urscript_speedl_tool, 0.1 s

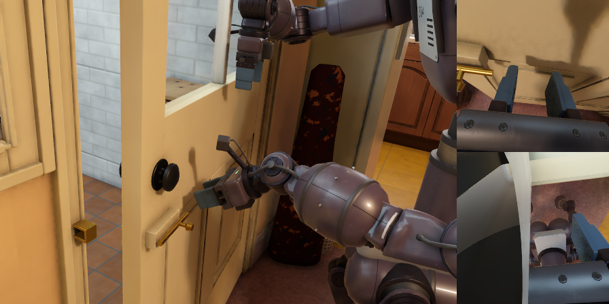R 68 192 940, 0 100 0, 26 0 96, 94. L -9 401 734, -81 50 29, 33 -1 94, 39. Camera 1126, 4 38 93, 100 -9 0

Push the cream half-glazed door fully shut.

speedl(in_tool([0.000, 0.000, 0.000, 0.00, 0.00, 0.00]), a=5) # right
rq_move(0) # right
speedl(in_tool([0.019, -0.001, 0.032, 0.00, 0.00, 0.00]), a=5) # left
rq_move(149) # left
